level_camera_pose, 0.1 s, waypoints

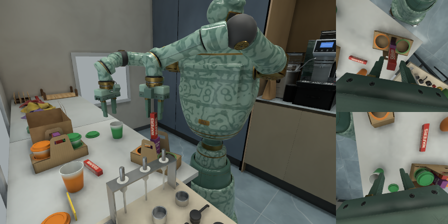R -275 264 769, 0 100 1, -50 1 -87, 43. L -53 229 639, -2 100 -3, 87 0 -49, 44. Base. Camera 456, 0 32 95, 100 -1 0
R431566442500600501450501413043 L487557410498600497587500451044 B500500500

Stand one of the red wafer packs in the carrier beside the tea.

L486554409500600500587500451044 B500501500
